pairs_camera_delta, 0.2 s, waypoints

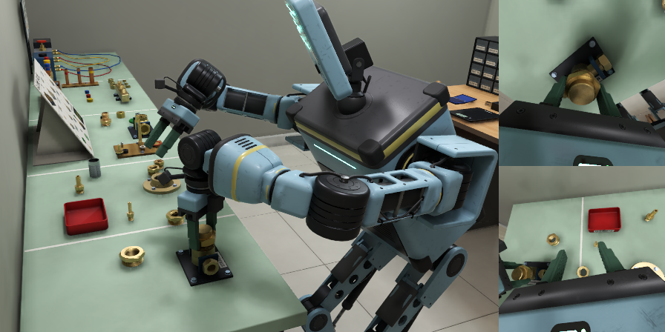R -232 -45 1210, -58 81 -5, -55 -34 76, 59. L -102 156 1082, -2 92 40, 49 -34 80, 54. Base. Camera 655, 2 -92 -40

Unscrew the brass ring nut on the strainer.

R: position x=+0 y=+0 z=+1 rotation rx=+0.0 ry=+0.0 rz=-0.1 | L: position x=+0 y=+0 z=+1 rotation rx=-0.1 ry=-24.4 rz=-10.4 grip=-14 | base forward=+0 left=+0 turn_left=+0.0
